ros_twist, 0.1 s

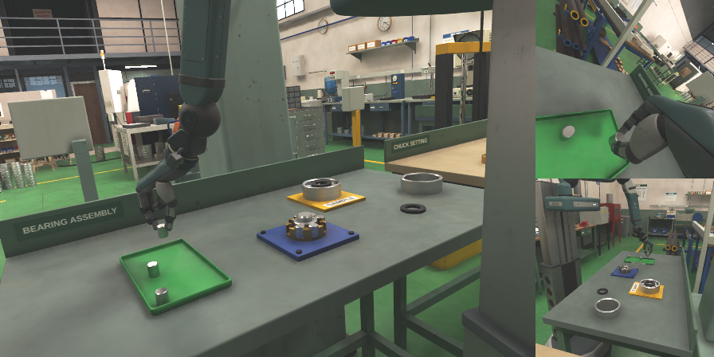R 389 468 78, 0 0 -100, 60 80 0, 6, tips 15 31 124, 16 60 125, 7 44 64. Base. Camera -348 425 318, 94 -24 -23, -27 -96 -9

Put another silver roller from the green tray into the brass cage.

twist: {linear: {x: -0.029, y: -0.201, z: 0.058}, angular: {x: 0.00, y: -0.02, z: -0.18}}
gripper: {position: 0.000}
thumb: {thumb_x: 0.000, thumb_y: 0.000, thumb_z: 0.000}
index: {index_x: 0.000, index_y: 0.000, index_z: 0.000}
middle: {middle_x: 0.001, middle_y: 0.010, middle_z: -0.005}
cmd_vel: {linear: {x: 0.000, y: 0.000}, angular: {z: 0.00}}
